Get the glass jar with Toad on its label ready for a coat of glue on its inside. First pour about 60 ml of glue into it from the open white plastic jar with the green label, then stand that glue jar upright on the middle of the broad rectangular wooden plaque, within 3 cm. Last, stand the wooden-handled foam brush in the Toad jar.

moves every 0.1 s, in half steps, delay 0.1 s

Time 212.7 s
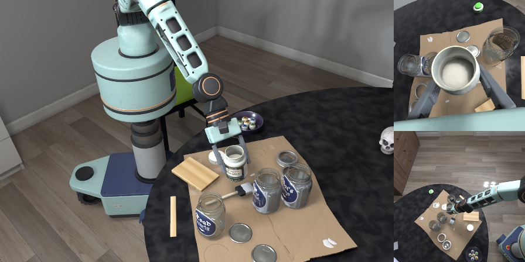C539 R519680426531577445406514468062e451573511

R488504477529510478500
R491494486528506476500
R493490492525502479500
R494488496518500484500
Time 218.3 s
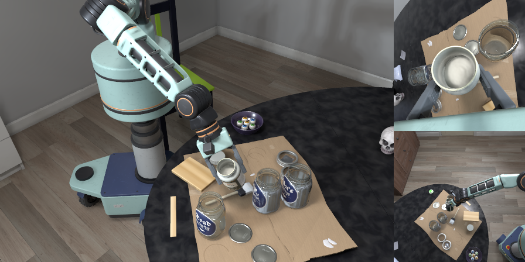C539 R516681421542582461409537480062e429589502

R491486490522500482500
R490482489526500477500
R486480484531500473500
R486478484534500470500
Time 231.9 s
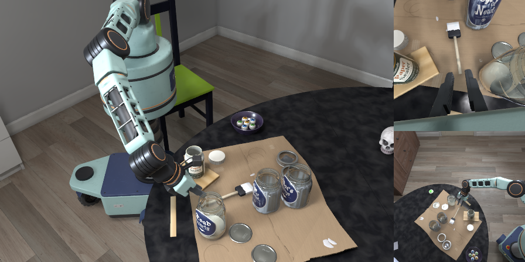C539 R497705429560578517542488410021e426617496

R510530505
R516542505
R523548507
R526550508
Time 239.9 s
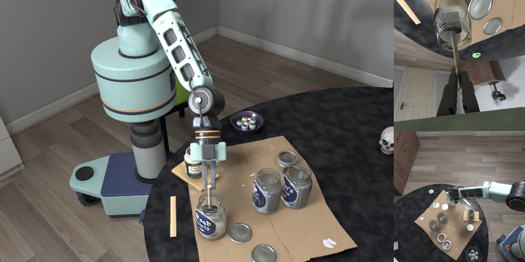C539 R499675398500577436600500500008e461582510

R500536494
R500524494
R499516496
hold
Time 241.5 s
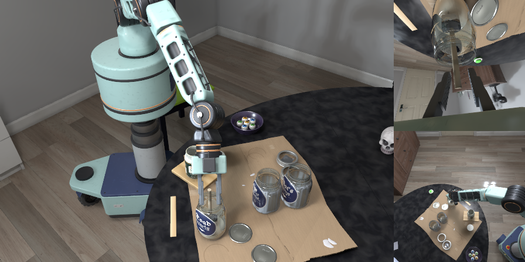C539 R500683397500577436600500500032e463588508

R498464520e494460515
R499446530500500500540e496440527
R501426540500500500540e494424534
R500412544500500500540e490416539
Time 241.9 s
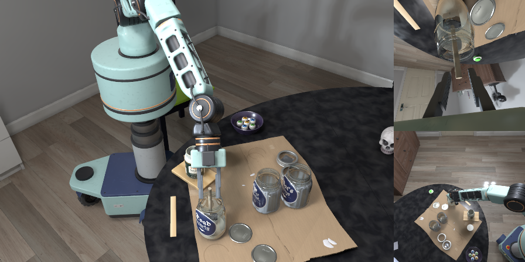C539 R499678400500577436600500500032e463582510

R500410544500500500540e487418542
R501416542500500500540e485428539
R500436532500500500527
R499456522
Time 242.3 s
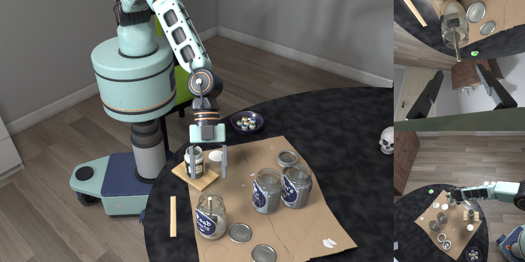C539 R500664407500576435600500501072e461568517

R499476511
hold
hold
hold
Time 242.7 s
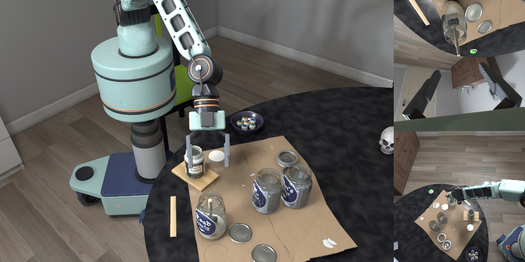C539 R500658410500576435600500501080e460564520

R498500501
hold
hold
hold
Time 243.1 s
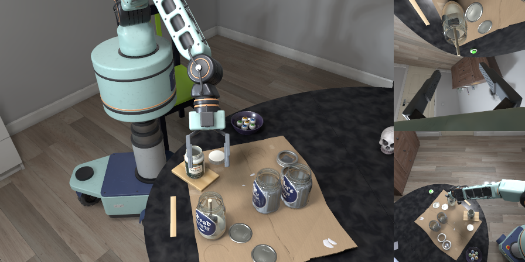C539 R499658410500576436600500500080e459563520

hold
hold
hold
hold
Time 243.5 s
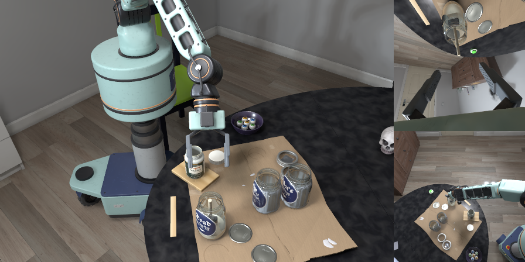C539 R499658410500576436600500500080e460563520

hold
hold
hold
hold
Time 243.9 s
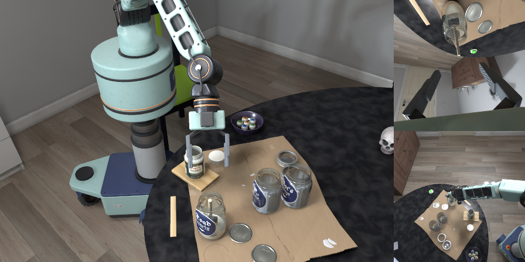C539 R499658410500576436600500500080e460563520

hold
hold
hold
hold
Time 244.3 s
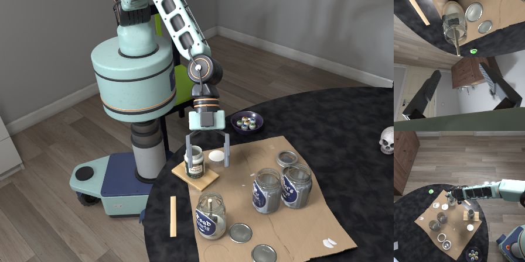C539 R499658410500576436600500500080e460563520

hold
hold
hold
hold
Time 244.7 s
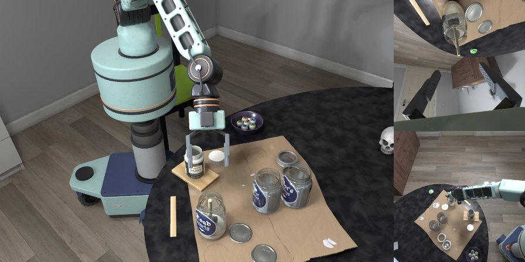C539 R499658410500576436600500500080e460563520

done
